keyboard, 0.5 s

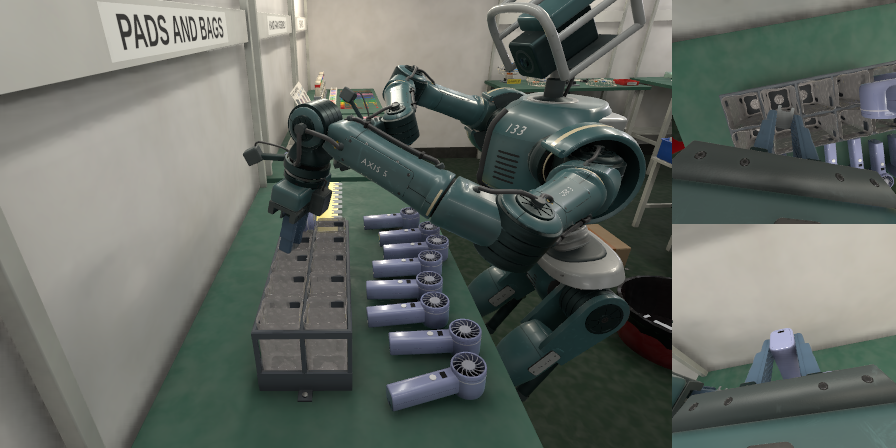R -83 238 750, -96 29 2, 2 0 100, 29. L -83 327 590, -25 96 12, 41 0 91, 22. Base. Camera 1351, -1 45 89, 100 2 0

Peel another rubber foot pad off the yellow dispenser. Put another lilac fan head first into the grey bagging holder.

R> a8 f4 s5 j2 x9 L> a1 s8 e1 x6
